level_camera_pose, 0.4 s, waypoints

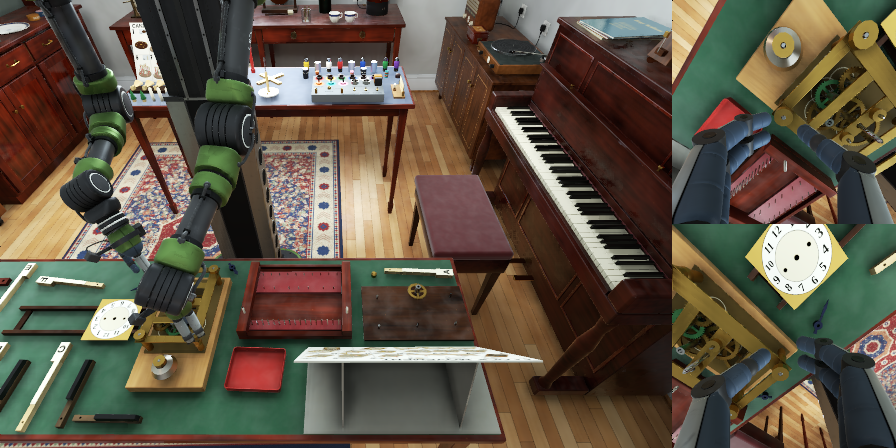R -497 720 556, 0 100 0, -78 0 63, 28, tips 0 -23 146, 12 22 147, -12 22 147. L -333 720 399, 0 100 0, -60 0 80, 28, tips 0 23 146, 12 -22 146, -12 -22 147. Base. Camera 1655, -1 71 71, 100 1 0
R376680389500600500422500563028t500500500i500500500m500500500 L417680350500600500440500580028t500500500i500500500m500500500 B500500500

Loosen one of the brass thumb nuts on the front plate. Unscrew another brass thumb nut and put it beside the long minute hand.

R386680396500600499443500582029 Lt500501500i500499500
